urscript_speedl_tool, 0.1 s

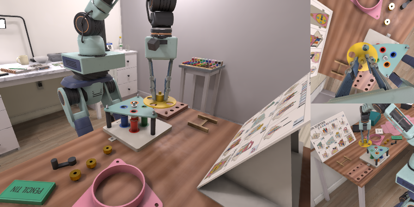R 21 204 549, 1 100 0, -100 1 2, 27. Base. Camera 1153, 1 40 91, 100 -2 0

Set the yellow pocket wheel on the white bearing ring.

speedl(in_tool([-0.094, 0.230, -0.010, -0.04, -0.02, 0.31]), a=5)
rq_move(216)
set_base([0.000, 0.000, 0.00])
